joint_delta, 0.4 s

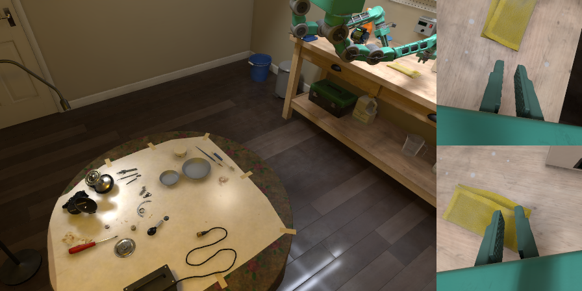R joints 7 41 26 38 62 -100 157, 734 -197 234, 39 47 -79, 76 -65 -1, 17. L joints -9 9 68 33 63 -106 163, 614 16 253, 26 -54 -80, -90 -43 0, 18. Torso joints 271. Base. Camera -993 -1713 1133, 16 73 -67, 98 -21 0

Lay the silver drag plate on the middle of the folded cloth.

R501494503504501497501500 L499498501500502498502500 B497499498
